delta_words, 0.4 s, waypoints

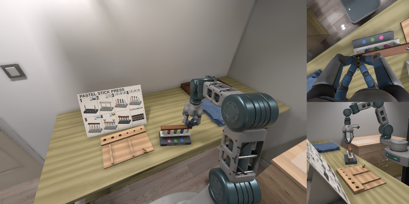R 222 569 530, 1 100 0, -57 0 82, 13, tips 0 -15 158, 17 0 157, 0 17 158, -16 0 157. Base. Camera 724, 0 61 79, 100 0 0

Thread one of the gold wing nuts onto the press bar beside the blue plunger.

R right 1 down 1 away 1 tipaway 0 close 12t500508497i491502495m499487493r511502495 B500500500
